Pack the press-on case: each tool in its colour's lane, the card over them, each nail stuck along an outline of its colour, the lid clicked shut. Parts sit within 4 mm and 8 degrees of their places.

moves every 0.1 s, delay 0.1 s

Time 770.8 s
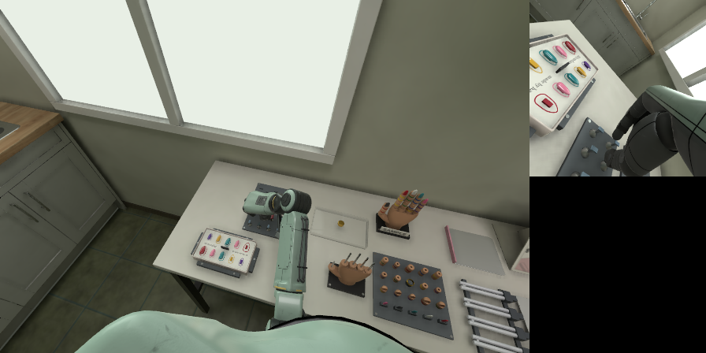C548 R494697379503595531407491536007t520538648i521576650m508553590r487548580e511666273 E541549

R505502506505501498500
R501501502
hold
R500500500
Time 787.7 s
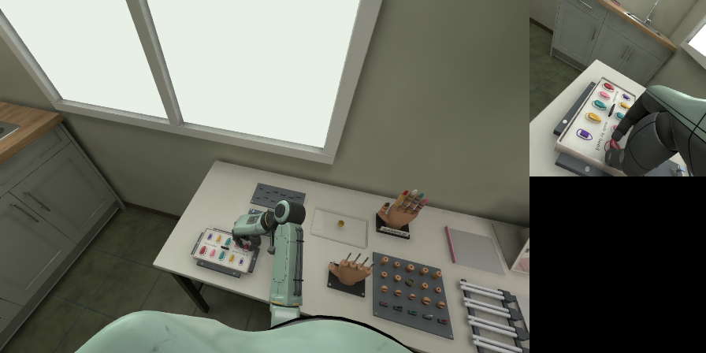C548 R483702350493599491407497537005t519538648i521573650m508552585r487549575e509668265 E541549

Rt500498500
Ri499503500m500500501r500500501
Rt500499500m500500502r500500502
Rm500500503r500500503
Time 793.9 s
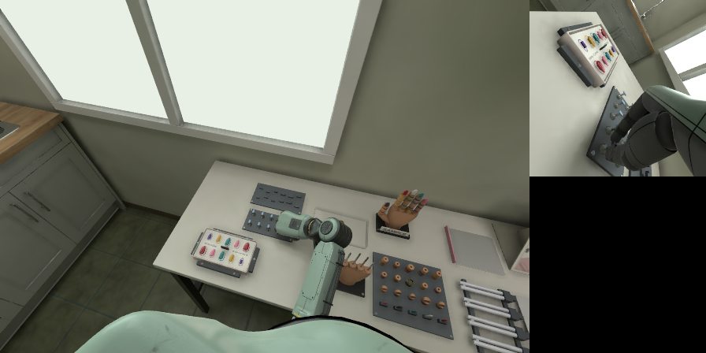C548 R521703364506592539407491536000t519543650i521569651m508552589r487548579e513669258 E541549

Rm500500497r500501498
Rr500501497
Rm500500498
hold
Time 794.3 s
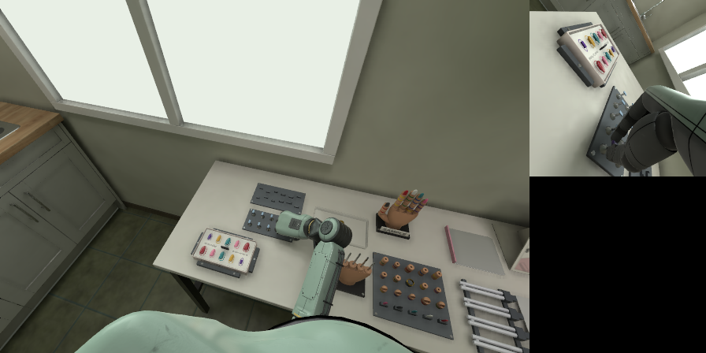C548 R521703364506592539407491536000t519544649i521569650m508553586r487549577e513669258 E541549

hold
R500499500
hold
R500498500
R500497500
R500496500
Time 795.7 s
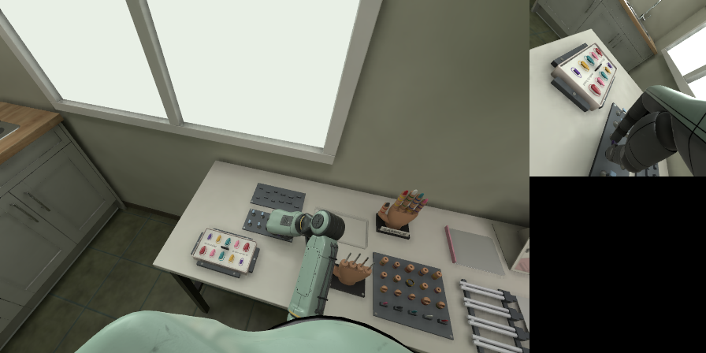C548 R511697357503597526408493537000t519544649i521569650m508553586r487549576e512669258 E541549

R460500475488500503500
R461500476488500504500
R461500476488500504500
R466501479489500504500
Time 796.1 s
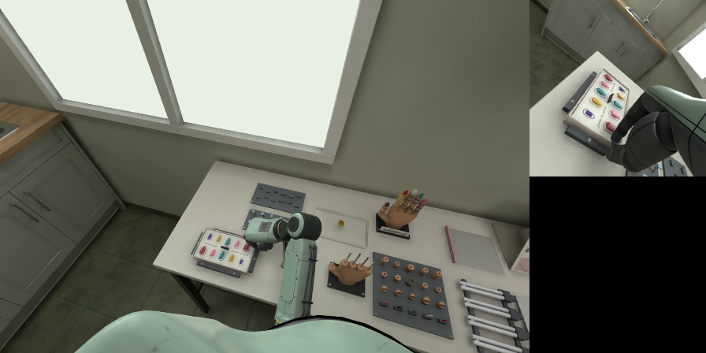C548 R493697345498600508408495538000t519544649i521569650m508553586r487549576e509669254 E541549

R472503483489500504500
R482505490492500503500
R491506495495499502500
R497504498
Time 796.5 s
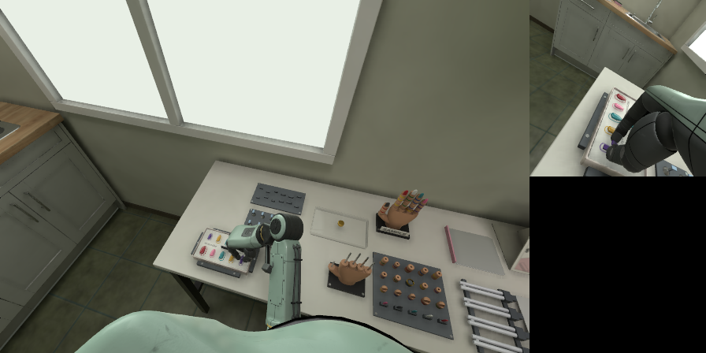C548 R480698337494600493408497539000t519544649i521569650m508553586r487549576e508669253 E541549

hold
hold
R501504500
R501507500
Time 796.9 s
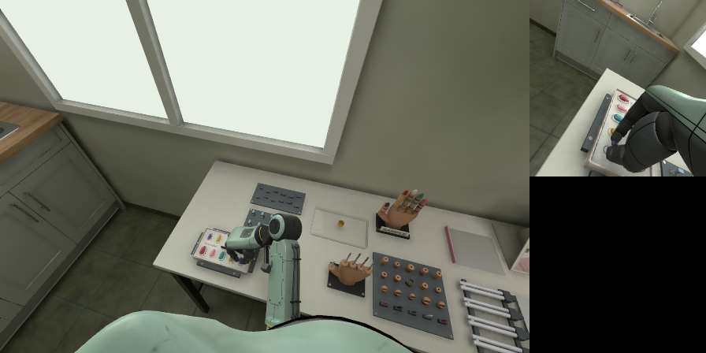C548 R479699337493599491408497538000t519544649i521569650m508553586r487549576e508669253 E541549

R501506499
R500504500t502504499m500500499r500500499
R500502500
R500501500t501503499i500497499
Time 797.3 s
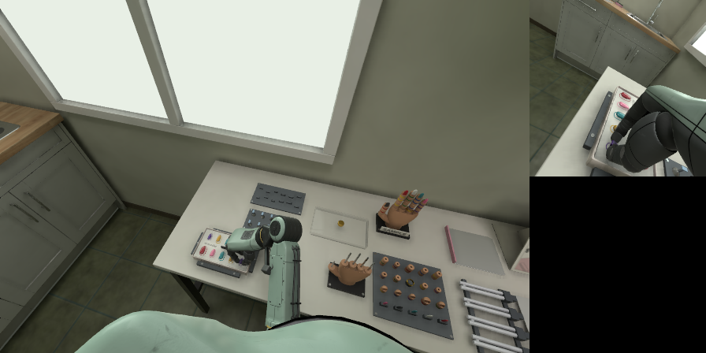C548 R479702336493599491408497538000t519544649i521569650m508553586r487549576e508669252 E541549

Rt499501500i500499500
Rt499500500i500501500m500500501r500500501
Rt499499500
Ri500501500
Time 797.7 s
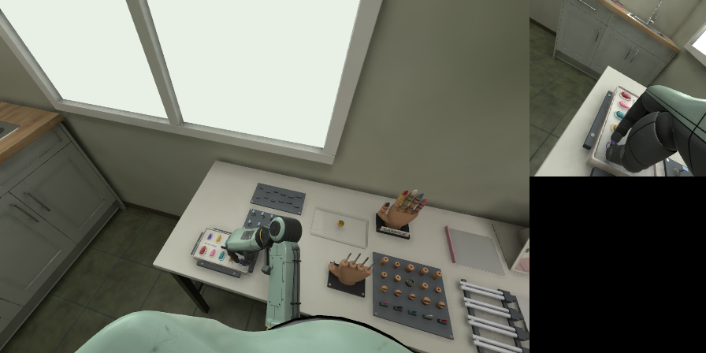C548 R479702336493599491408497538000t519543649i521570651m508553585r487549576e508669252 E541549

Rt500498500i500501500
Rt500496500i499503500
hold
Rt500496500i500502500
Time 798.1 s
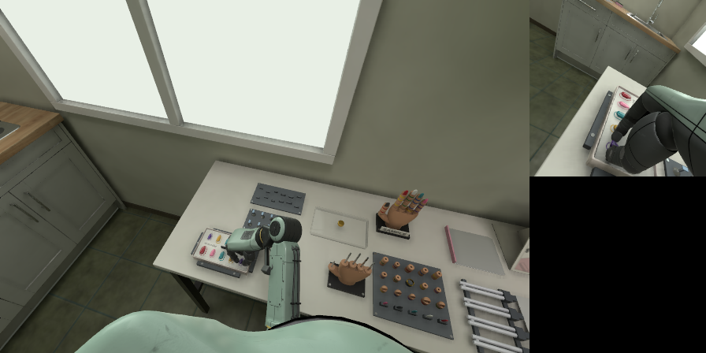C548 R479702336493599491408497538003t519540649i521572651m508553586r487549576e508669252 E541549

hold
hold
hold
hold
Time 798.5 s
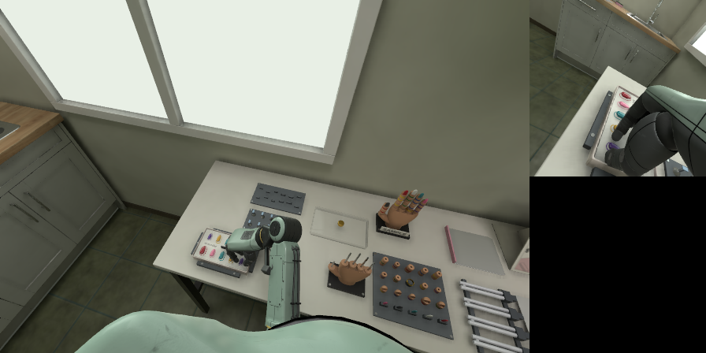C548 R479702336493599491408497538006t519538649i521573650m508553586r487549576e508669252 E541549

hold
hold
hold
R500498500t501500500
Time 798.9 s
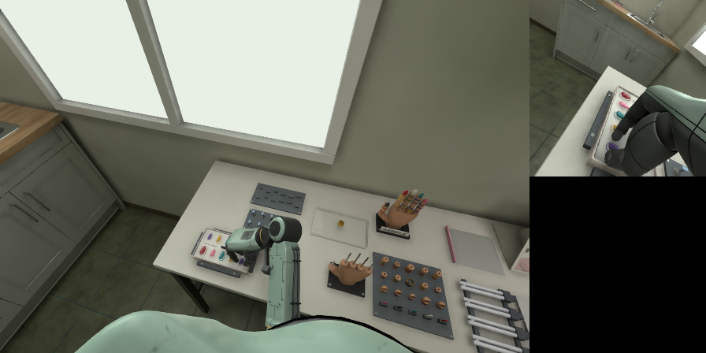C548 R479702336493599491408497538006t519538649i521573650m508553586r487549576e508669252 E541549

R500495500500501500500t501503500i500497500m499500504r500499503
R501496503501502501500t500507500i500494500
R501498506501501502500t500506499i500495499m500500502
Rt500502500i500498500m500500501r500500501
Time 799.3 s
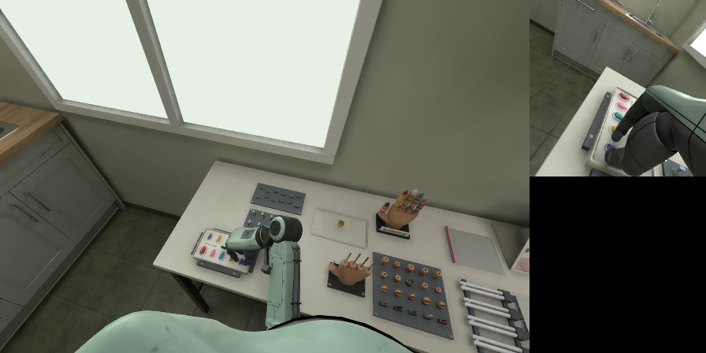C548 R480701337493599492408496539002t519540649i521571651m508552589r487548579e508669252 E541549

Rt500501500i500499500
R500500500500501500500t500501500
Rt500503500i500497500
Rt500505500i501494500
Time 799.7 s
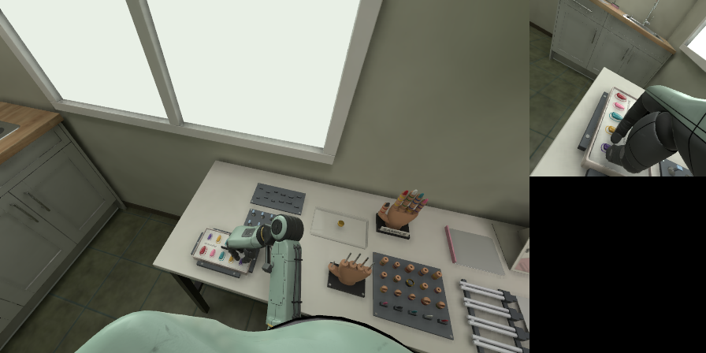C548 R480701338491599492408495540000t519543649i522568651m508552590r487548580e508669253 E541549

R500501500t500505500
R500504500
R500505500t500505498i501494498m500500499r500500499
R500505500t501509497i502490497m500500496r500500497
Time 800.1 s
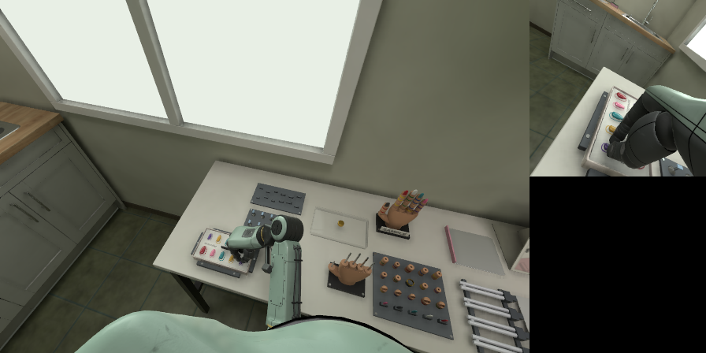C548 R480701338491599492409495540000t519548649i522564651m508552590r487548580e508669252 E541549

R500505500t501514495i502485495r500500496
R501505500m500500496
R500506500t501513496m500500496r500500497
Rt501510497i502490497m500500496r500500497
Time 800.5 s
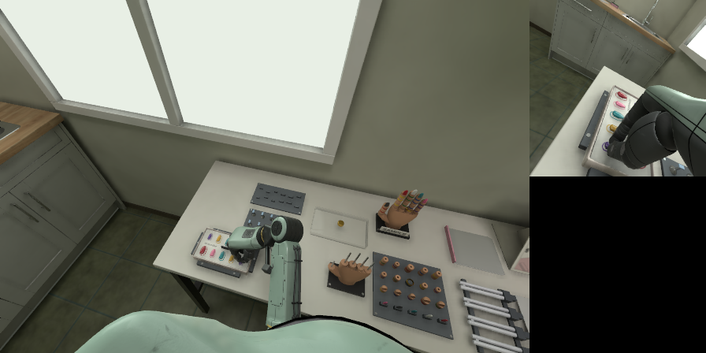C548 R480702338491599492409495540000t519548649i522562650m508553586r487548576e508669253 E541549

Rm500500496r500500497
Ri501491497m500500496r500501497
Ri501491497
R501503500m500501498r500501498
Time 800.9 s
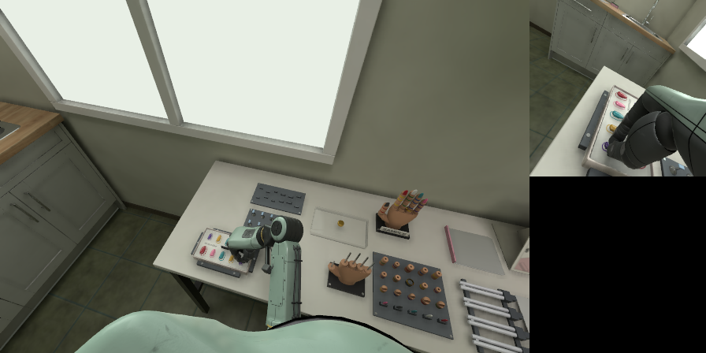C548 R479702339491599492409495540000t519548649i523562650m508553581r487549572e508669253 E541549

R501498500
R504492501500502499500r500501499
R510486503501507499500t501509498i501493498
R519486506501512498500t501506498i501496498m500499501r500500501
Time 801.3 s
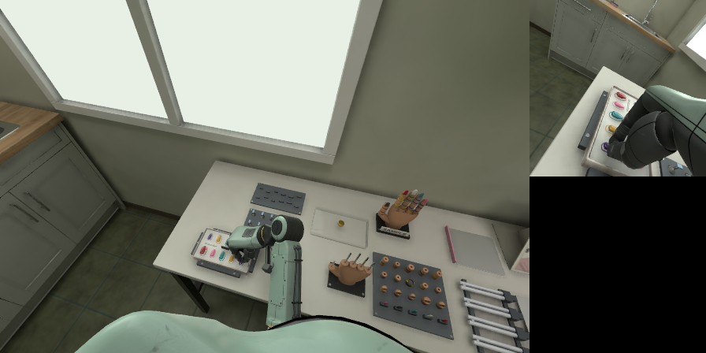C548 R480701338492599492409496541000t519548649i522561650m508554579r487550570e508669252 E541549

R529492510501515497500t501497499i499509501m500499505r500499504
R535497513501517496500t500484500i498517501m500500507r500498508
R536499514501518496500t500481500i497519500m500500507r500498508
R536500514501518496500m500500503r500500506
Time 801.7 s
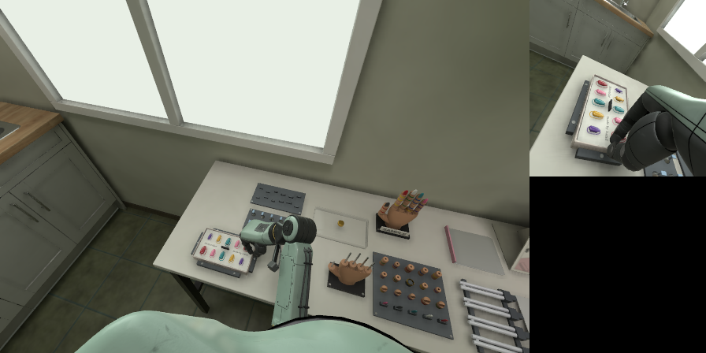C548 R492697343494600496420498560000t520545648i522569651m508553583r487549574e509669252 E541549

R536500514501518496500i499507499m500500503
R537500513502518496500
R537500514502518496500m500500502
R536500514501518496500m500500502
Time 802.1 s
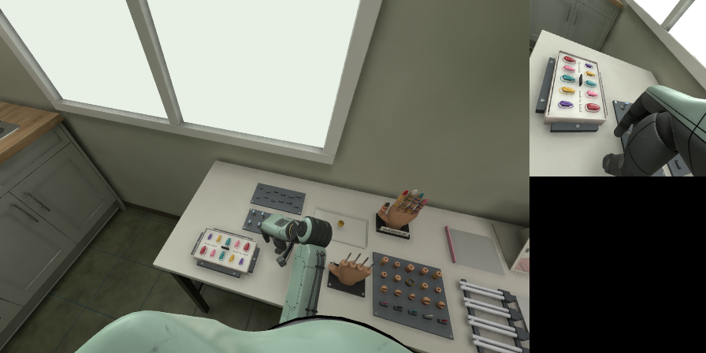C548 R509696349498600498440500580019t519530648i520582650m508553588r487549580e509669251 E541549

R536500514501518495500
R536500514502518495500
R537500514502518496500
R537500514501518496500
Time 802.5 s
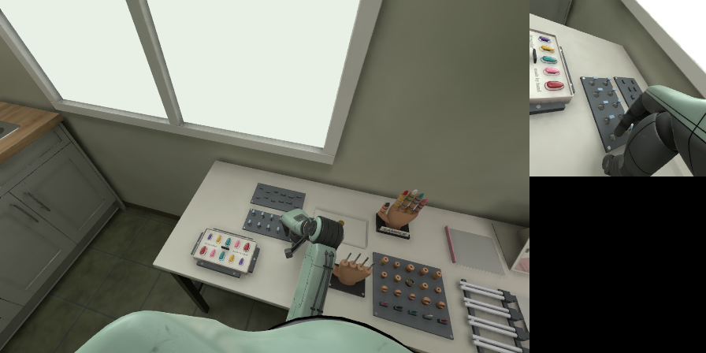C548 R525696355503600500464501593019t519529648i520583650m508553590r487549580e511669253 E541549

R536500514501518495500
R536500515502518495500
R536500515502518496500
R537500514501518496500
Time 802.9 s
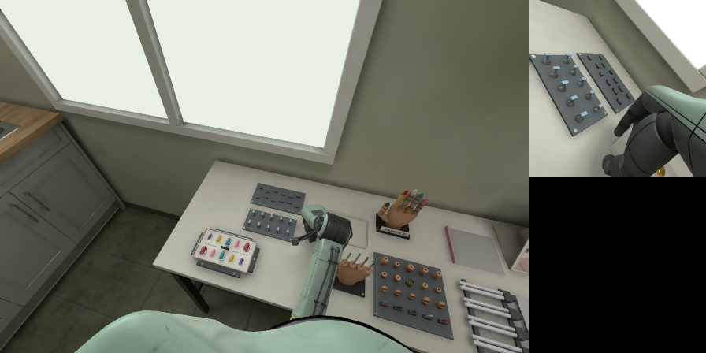C548 R542696361508600500491501600020t519529648i520583650m508553590r487549580e513669257 E541549

R536500514501518495500
R536500515502518495500
R536499515502518496500
R534500514501516496500
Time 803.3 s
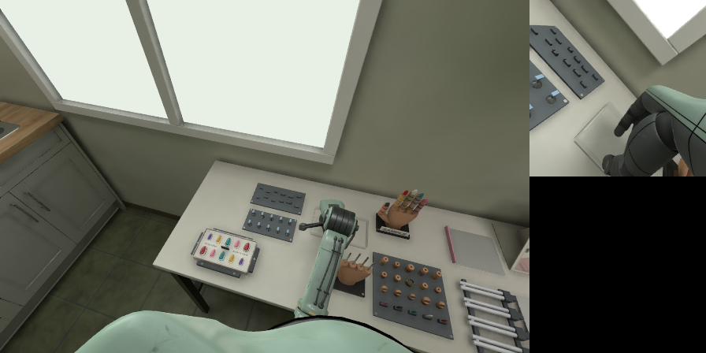C548 R558696367514599498519499598020t519529648i520583650m508553590r487549580e516668263 E541549

R529500512501513496500
R522499509501509497500
R515500506
R508500503
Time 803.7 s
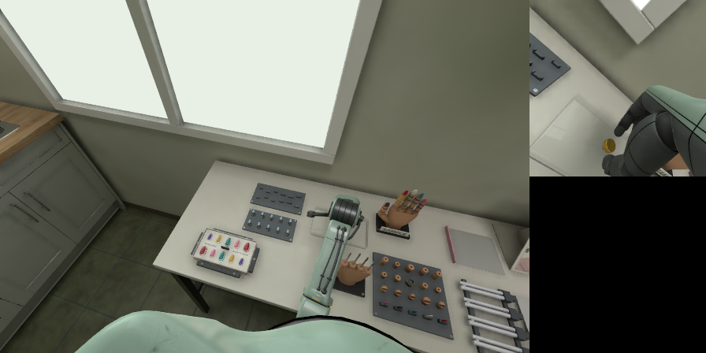C548 R571696372517598496538497593020t519529648i520583650m508553590r487549580e519666270 E541549

hold
hold
hold
R499507502
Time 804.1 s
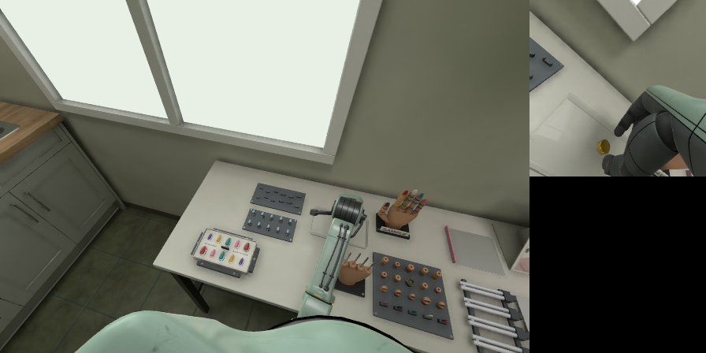C548 R573696373518598496538496592020t519529648i520583650m508553590r487549580e520665271 E541549

R499514503
R499514501
R500510500
R500507499
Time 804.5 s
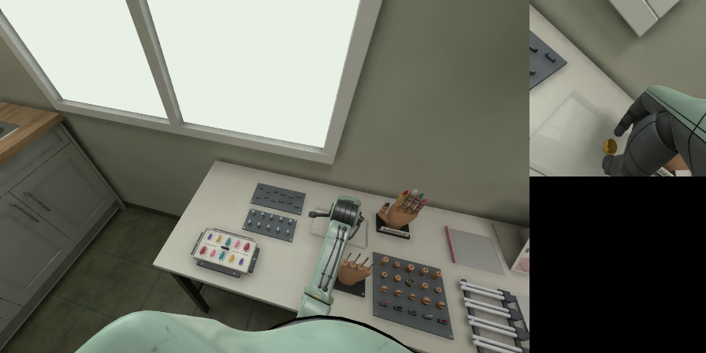C548 R573701373518598496538497592020t519529648i520583650m508553590r487549580e520666270 E541549

R500504500
hold
hold
R500500500t500501500i500498500
Rt500504500i500495500
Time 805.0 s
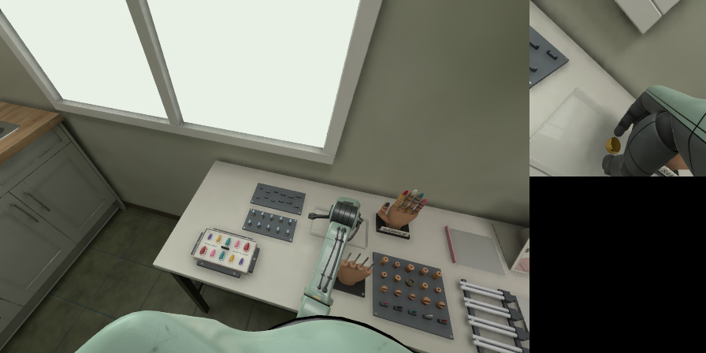C548 R573703373518598497538496592019t519529648i520583650m508553590r487549580e519666270 E541549

hold
Rt500504500i501495500
Rt500504500i501495500
Ri501495500
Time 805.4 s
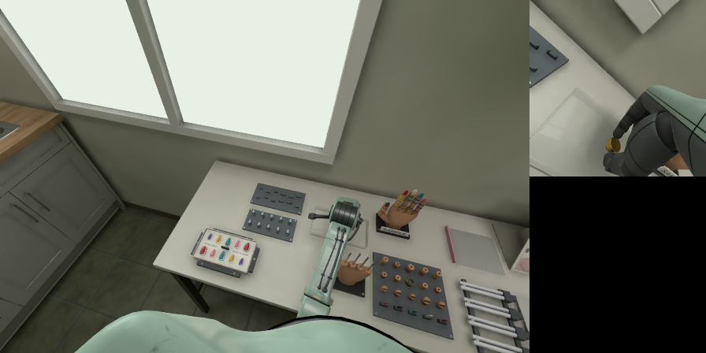C548 R573703373518598497538496592013t519533648i521578650m508553590r487549580e519666270 E541549

Rt500503500i500495500
Rt500504500i500499500
Rt501507498i501491497m500500499r500500498
R500501500t502517495i503482494m500499496r500500496
Rt502524491i504475490
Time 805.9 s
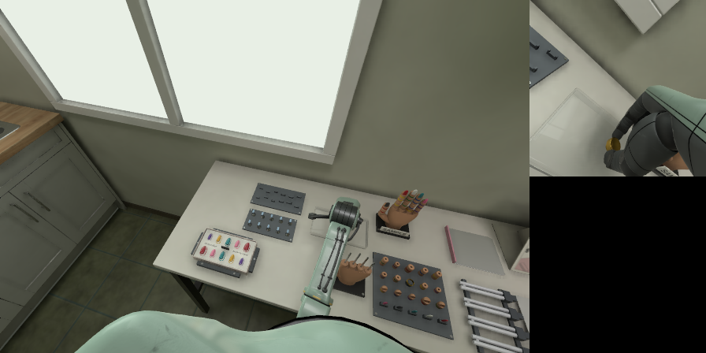C548 R573703373518598497538496592008t520536649i521574650m508553589r487549579e519666270 E541549

Rm500500496r500500496
Rt502524492i504476491m500500496r500500497
Rm500500496r500500497
Rm500500496r500500497
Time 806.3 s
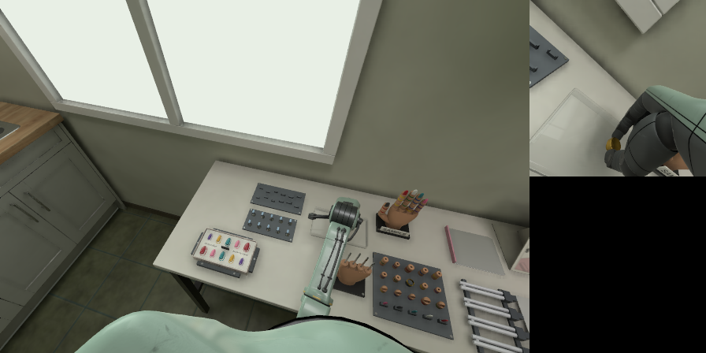C548 R573703373518598497538496592006t519537648i521573650m508553584r487549574e519666270 E541549

R500499500
R500496500t503524492m500500496r500501497
R500491500
R498480500m500500497r500501497
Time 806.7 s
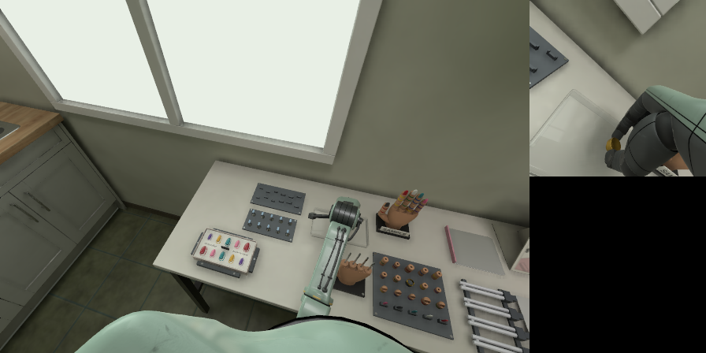C548 R573702373518598496538496592006t519537648i521573650m508553580r487549571e519666270 E541549

R494472499m500501497r500501497
R479473495
R463479491
R453489489t504524492r499501499
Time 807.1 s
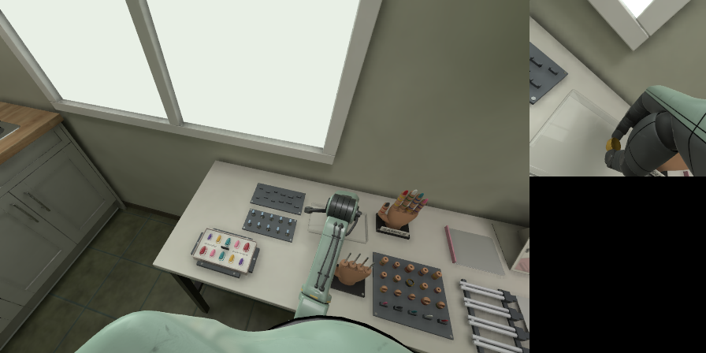C548 R566691372518598497538496592007t519537648i521573650m508554576r487551568e518666270 E541549

R450496489
R450500489
R450501489
R450501489
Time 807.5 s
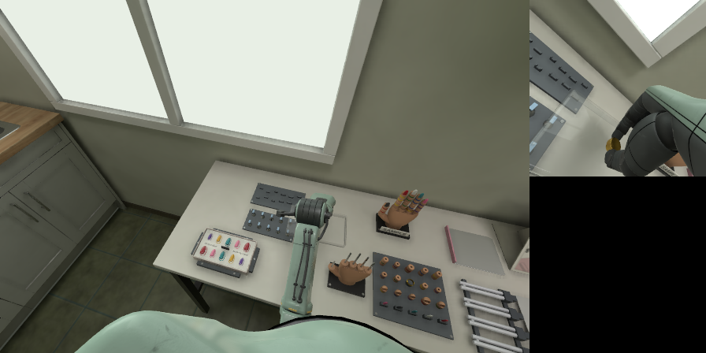C548 R545689367518598497538496592007t519537648i521573650m508554576r486552567e512668263 E541549

R450500489500499501500
R450500488
R450501489
R450501489
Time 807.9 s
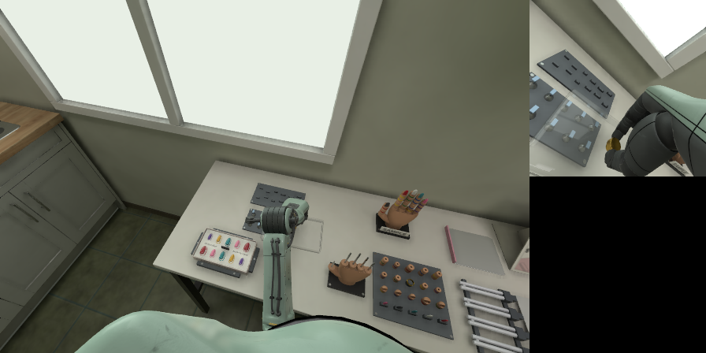C548 R522689362518598497538496593007t519537648i521573650m508554576r486552567e507669256 E541549

R450500489
R450500489
R449501489499499500500
R449501489
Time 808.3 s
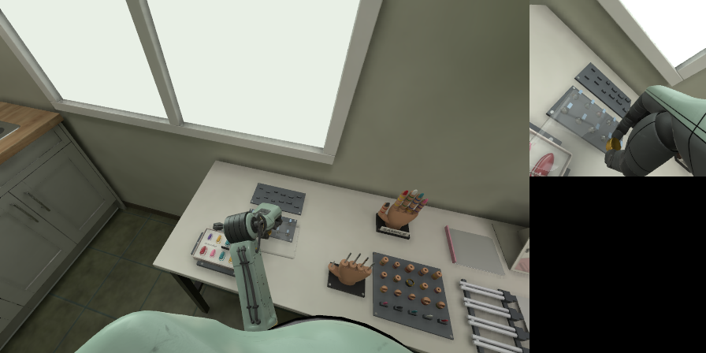C548 R500689357518598497538495593007t519537648i521573650m508554576r486552567e505669254 E541549

R450500489
R450500489
R451501490500499501500
R457503491
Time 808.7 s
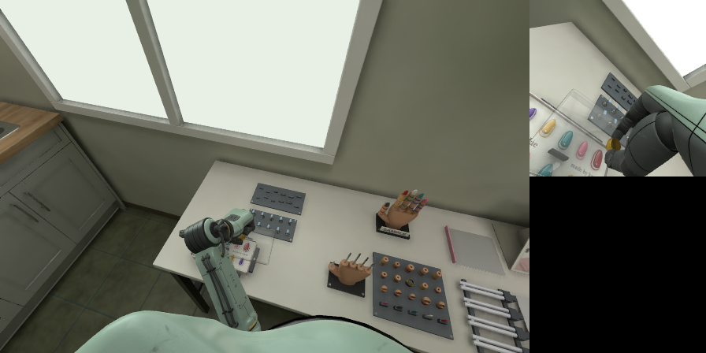C548 R478690352519598498537495593007t519537648i521573650m508554576r486552567e501669256 E541549

R465504492
R478506495
R490508498
R497505500
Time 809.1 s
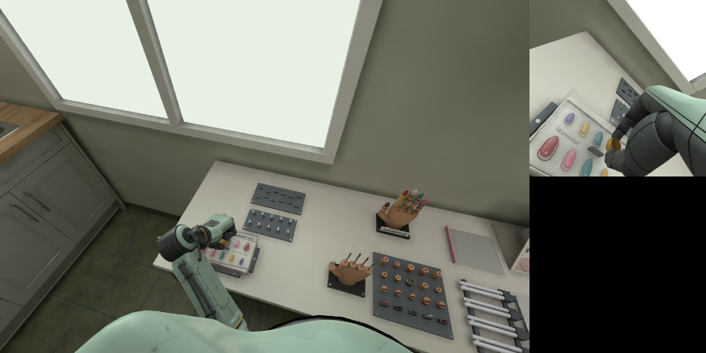C548 R465692349519598498536495593007t519537648i521573650m508554576r486552567e497668258 E541549

hold
hold
R501501500499503501500
R501503500499505502500
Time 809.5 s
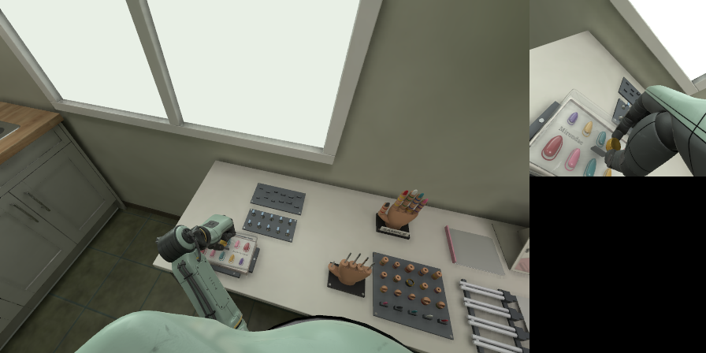C548 R464693349518598497537496593007t519537648i521573650m508554576r486552567e497668258 E541549

R501504501
R501504501499501501500
R500504500
R499503500500500500500
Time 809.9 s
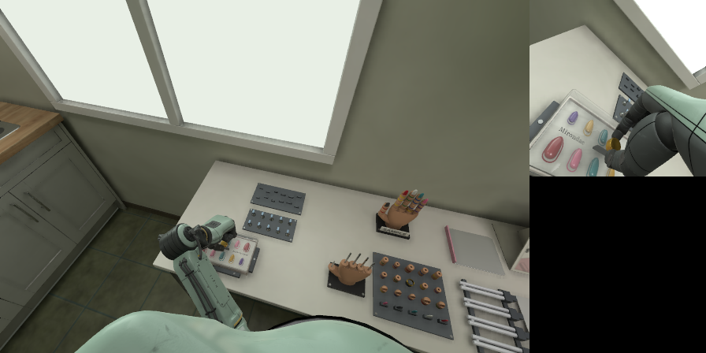C548 R465695350516599495541498591007t519537648i521573650m508554576r486552567e496668259 E541549

R500503499
R500502499
R500501500
hold
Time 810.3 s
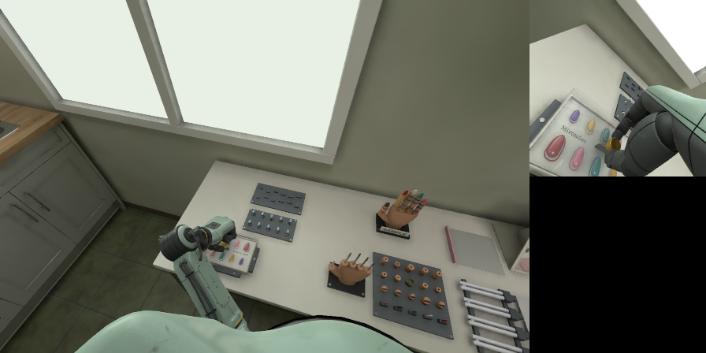C548 R464696349516599495541498591007t519537648i521572650m508554576r486552567e497668258 E541549

hold
R500503500
R500505500
R500507500
R500509500
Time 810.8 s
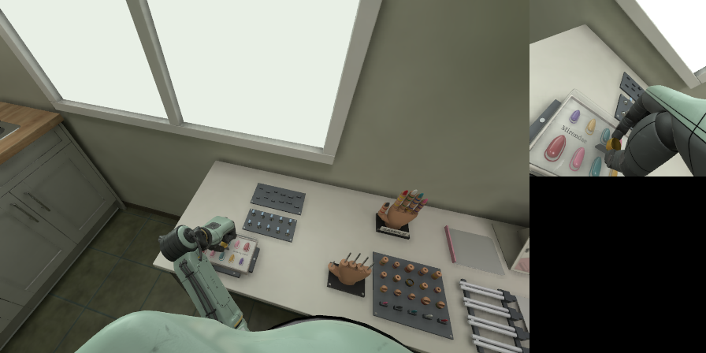C548 R464696350516599496541497591007t519537648i521572650m508554576r486552567e497668259 E541549

R500511500
R500512500
hold
hold
R501505501
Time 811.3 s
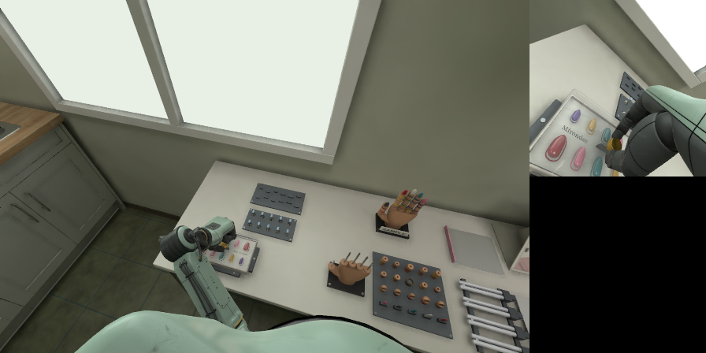C548 R464697350515599496541497591007t518537648i521572650m508554576r486552567e496668259 E541549

R501500501t503518495i503482494
R500499501t500506498i501494498
Rt499500500i500501500
R500500500
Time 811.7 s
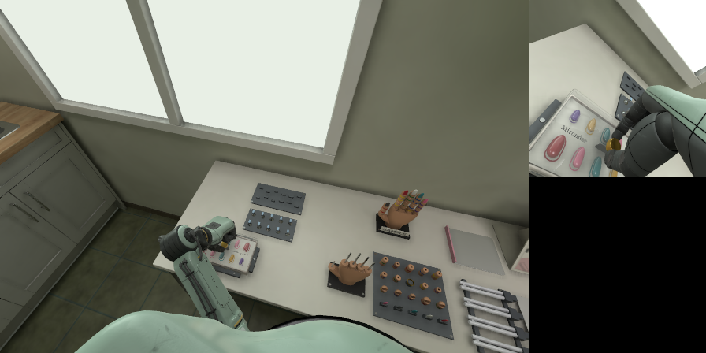C548 R464696349516599495541498591008t519536648i521572650m508554576r486552567e497668258 E541549

Rt499500500i500501500
Ri500501500
Rt500498500i500503500
Rt501494500i499508500m500499503r500499504
Rt501492500i499508500m500500505r500499506
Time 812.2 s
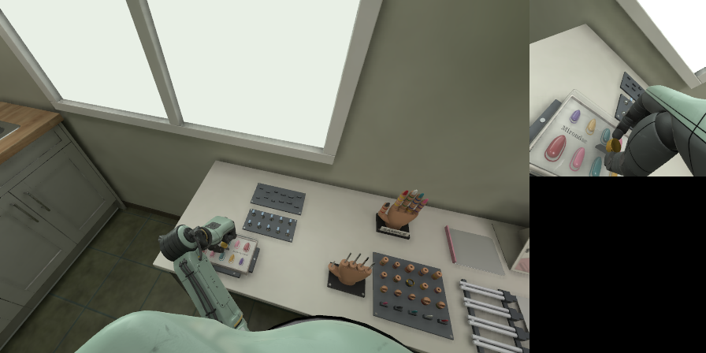C548 R464696349516599495541498591012t518533649i521576650m508554576r486552567e497668258 E541549

Rt501495500i499506500m500497507r501499506
Rt500499500m500499508r501499507
Rt500501500m500501505r500499506
R500499500m500501505r500498505
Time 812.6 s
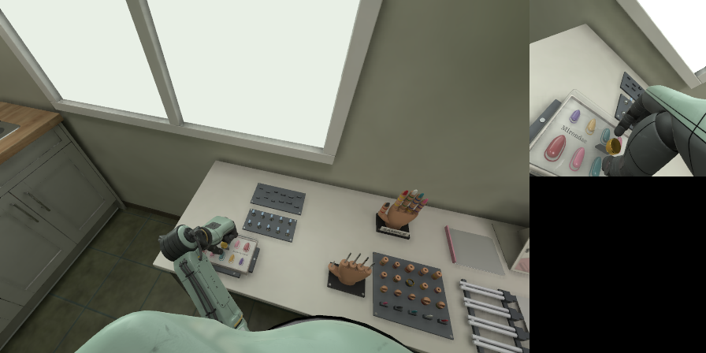C548 R464696349516599495541498591020t519528649i520584650m508552585r487549577e497668258 E541549

R500495500r500499503
R500490500m500500503
R501481500
R504474500t500498500i499502500
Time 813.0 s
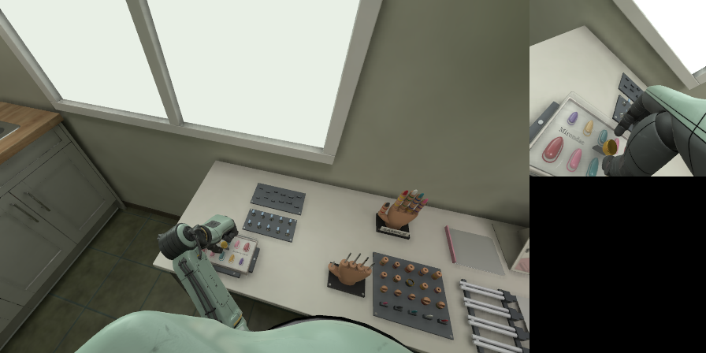C548 R464693349516599495541498591020t519528649i520584650m508552588r487548579e496668259 E541549

R514471498t500495500i499506500
R524472497t500491500i499509500
R528478496t501490500i500510500
R527486496
